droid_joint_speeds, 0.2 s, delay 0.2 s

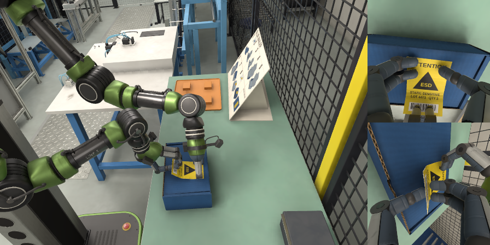R joints -30 -2 102 -2 -95 30, 510 -37 101, 71 0 -70, 70 -1 71, 4, tips 0 -11 129, 12 10 130, -12 10 131. L joints -21 25 65 37 -77 105, 584 -41 80, 2 1 -100, -2 -100 -1, 32, tips 0 24 129, 12 -25 131, -12 -25 131. Torso joints 743. Base. Camera 581 -629 788, -4 77 -64, 99 -3 -10

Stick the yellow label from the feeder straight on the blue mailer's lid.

[-0.13, -0.20, 0.21, -0.01, -0.02, 0.13, 0.84, 0.000, 0.000, 0.000, 0.000, 0.000, 0.000, 0.000, 0.000, 0.000, 0.00, 0.00, 0.01, 0.00, 0.00, 0.00, 0.69, 0.000, 0.000, 0.000, 0.000, 0.000, 0.000, 0.000, 0.000, 0.000, 0.000, 0.000, 0.000, 0.00]
